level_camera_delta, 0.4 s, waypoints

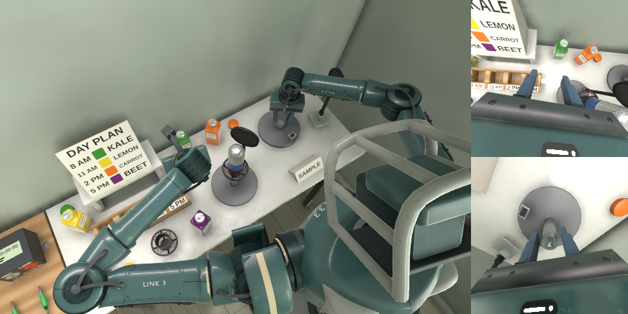R 192 955 620, 0 100 0, -100 0 7, 41. L -132 783 373, -27 83 48, 91 5 42, 48. Base. Camera 1040, 2 90 43, 100 -2 0

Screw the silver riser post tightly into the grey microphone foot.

R500500501500403500492 L500500501 B500500500
